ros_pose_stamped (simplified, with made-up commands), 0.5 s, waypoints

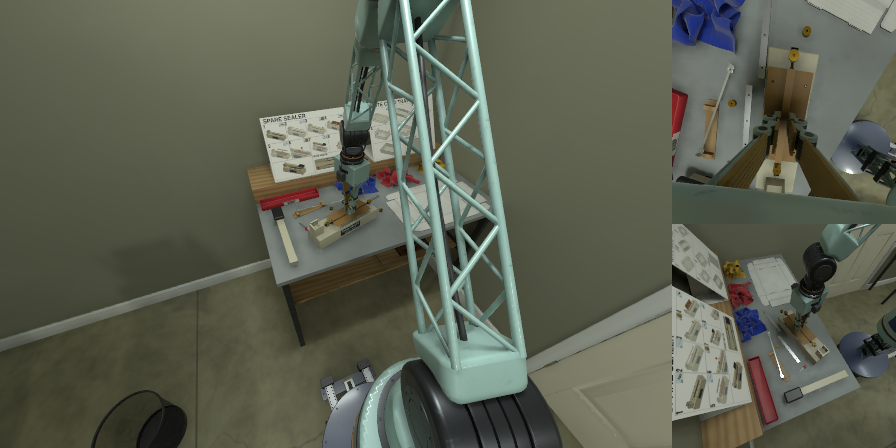R 757 -165 105, 0 0 -100, -96 -27 0, 13. Camera 55 180 792, 65 -26 -71, -37 -93 0
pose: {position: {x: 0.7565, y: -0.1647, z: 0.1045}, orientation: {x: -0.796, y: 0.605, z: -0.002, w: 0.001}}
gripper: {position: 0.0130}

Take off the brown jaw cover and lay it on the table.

pose: {position: {x: 0.7138, y: -0.1906, z: 0.1245}, orientation: {x: -0.797, y: 0.604, z: 0.000, w: 0.001}}
gripper: {position: 0.0075}
